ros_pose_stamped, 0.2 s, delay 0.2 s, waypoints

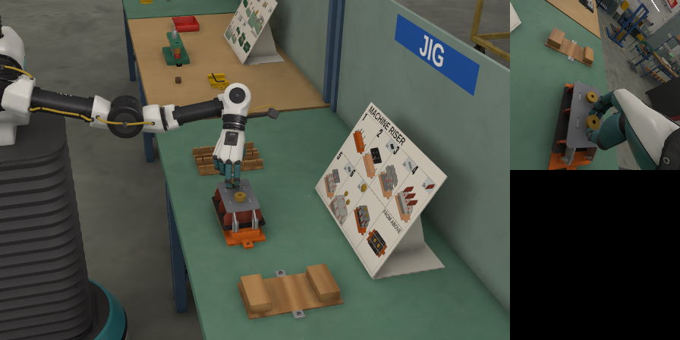R 604 -408 104, -1 1 -100, -42 -91 0, 22, tips 13 28 124, 24 65 125, 5 66 124, -10 43 56, -22 42 51. Base. Camera 266 -1795 960, 24 83 -50, 96 -27 1
pose: {position: {x: 0.6042, y: -0.4076, z: 0.1043}, orientation: {x: -0.977, y: 0.215, z: 0.004, w: 0.003}}
gripper: {position: 0.0224}
thumb: {thumb_x: 0.0134, thumb_y: 0.0280, thumb_z: 0.1236}
index: {index_x: 0.0235, index_y: 0.0650, index_z: 0.1248}
middle: {middle_x: 0.0055, middle_y: 0.0658, middle_z: 0.1244}
ring: {ring_x: -0.0104, ring_y: 0.0429, ring_z: 0.0559}
little: {little_x: -0.0217, little_y: 0.0415, little_z: 0.0511}
base: {forward: 0.0000, left: 0.0000, turn_left: 0.000}

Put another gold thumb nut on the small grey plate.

pose: {position: {x: 0.6044, y: -0.4073, z: 0.1032}, orientation: {x: -0.982, y: 0.190, z: 0.005, w: 0.004}}
gripper: {position: 0.0083}
thumb: {thumb_x: 0.0135, thumb_y: 0.0300, thumb_z: 0.1236}
index: {index_x: 0.0235, index_y: 0.0641, index_z: 0.1248}
middle: {middle_x: 0.0055, middle_y: 0.0648, middle_z: 0.1244}
ring: {ring_x: -0.0106, ring_y: 0.0426, ring_z: 0.0559}
little: {little_x: -0.0211, little_y: 0.0410, little_z: 0.0517}
base: {forward: 0.0000, left: 0.0001, turn_left: 0.000}
